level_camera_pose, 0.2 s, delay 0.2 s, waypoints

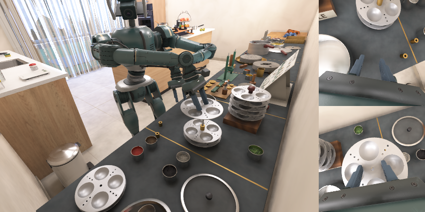R 164 368 588, 35 89 -31, -66 0 -75, 52. L 98 467 819, 14 88 -45, -95 -1 -31, 42. Base. Camera 1350, -4 52 85, 100 7 0
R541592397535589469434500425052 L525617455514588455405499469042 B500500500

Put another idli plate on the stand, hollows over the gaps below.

R545598400537589471438500421042 L524617455514588455405500469042
